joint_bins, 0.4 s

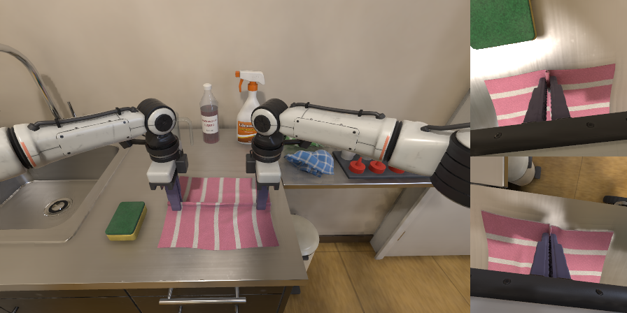R joints 89 15 -95 69 91 -84 -36, 545 -69 923, 0 0 -100, -100 -1 0, 2. L joints 88 28 -94 76 89 -85 -41, 545 157 924, 0 0 -100, 100 0 0, 8. Torso joints 395. Base. Head 0 37. Camera 155 0 1378, 80 0 -60, 0 -100 0

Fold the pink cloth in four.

128 128 128 128 128 128 128 5 128 128 128 128 128 128 128 25 128 128 128 128 128 128
